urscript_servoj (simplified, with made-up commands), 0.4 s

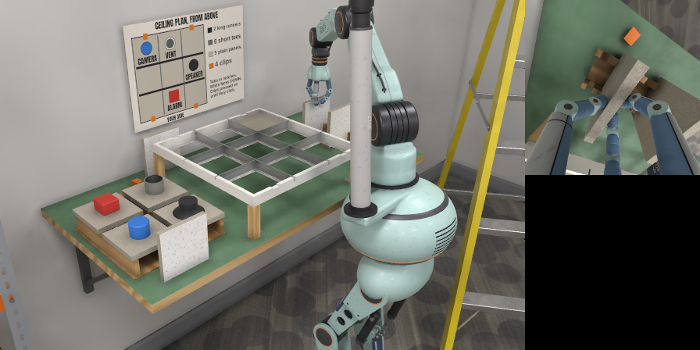R joints 31 43 69 4 62 148, 525 -320 141, 0 0 -100, -100 1 0, 20, tips 0 -17 146, 15 10 146, -16 10 146. Torso joints 303. Base. Camera -790 1264 891, 63 -62 -47, -70 -72 0
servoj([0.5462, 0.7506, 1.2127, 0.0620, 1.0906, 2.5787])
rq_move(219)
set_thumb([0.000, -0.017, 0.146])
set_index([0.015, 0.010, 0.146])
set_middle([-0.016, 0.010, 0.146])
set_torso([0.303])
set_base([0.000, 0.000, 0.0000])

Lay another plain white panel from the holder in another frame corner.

servoj([0.5496, 0.7078, 1.1856, 0.0607, 1.1609, 2.5707])
rq_move(246)
set_thumb([0.000, -0.005, 0.140])
set_index([0.011, 0.002, 0.142])
set_middle([-0.012, 0.001, 0.142])
